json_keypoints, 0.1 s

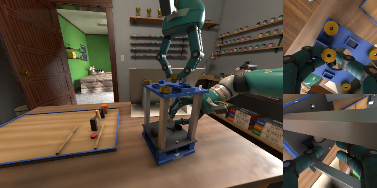R 528 13 98, -23 78 -58, -17 56 81, 22, tips 0 -20 146, 12 19 146, -12 19 146. L 460 30 265, -1 0 -100, 41 91 0, 17, tips 0 17 145, 12 -18 146, -12 -15 146. Base. Head 19 17. Camera 195 31 285, 90 32 -30, 33 -94 0
{"right": {"points": [555.6, -80.6, 167.8, 531.5, 1.2, 80.9, 524.4, 24.6, 114.9], "thumb": [0.0, -20.0, 145.7], "index": [11.5, 18.9, 146.5], "middle": [-11.5, 18.9, 146.5]}, "left": {"points": [461.0, 30.0, 384.7, 467.5, 47.0, 264.6, 452.5, 13.7, 264.7], "thumb": [0.0, 17.3, 144.9], "index": [11.5, -17.8, 146.3], "middle": [-11.5, -14.8, 145.7]}, "base": [0.0, 0.0, 0.000], "head": [0.339, 0.301]}

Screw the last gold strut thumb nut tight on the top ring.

{"right": {"points": [555.4, -80.4, 167.0, 531.4, 0.7, 79.0, 523.9, 25.7, 115.5], "thumb": [0.0, -22.4, 146.1], "index": [11.5, 18.8, 146.2], "middle": [-11.5, 18.8, 146.2]}, "left": {"points": [479.2, -12.4, 378.7, 483.7, -2.7, 258.6, 475.3, -22.6, 258.7], "thumb": [0.0, 2.3, 139.0], "index": [11.5, -4.0, 141.4], "middle": [-11.5, -5.8, 142.7]}, "base": [0.0, 0.1, 0.000]}
